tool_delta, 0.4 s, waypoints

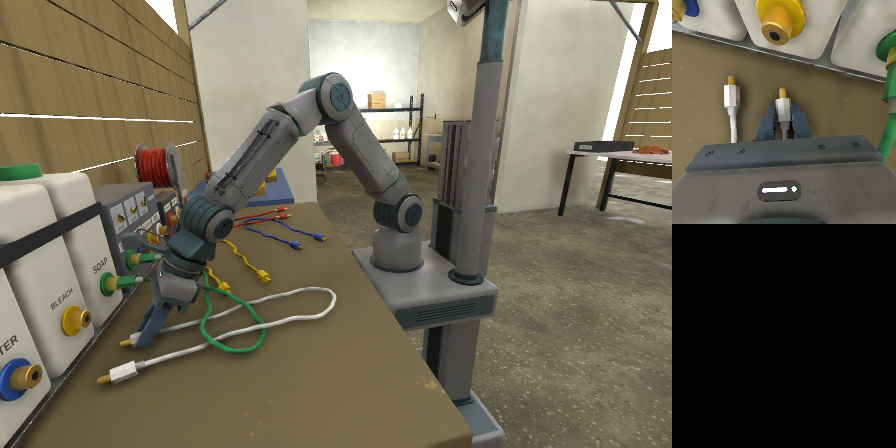R -337 334 436, -49 81 -32, -55 0 84, 21. Base. Camera 350, -1 32 95, 100 3 0

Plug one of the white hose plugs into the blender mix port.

R513503480500500500479 B500500500
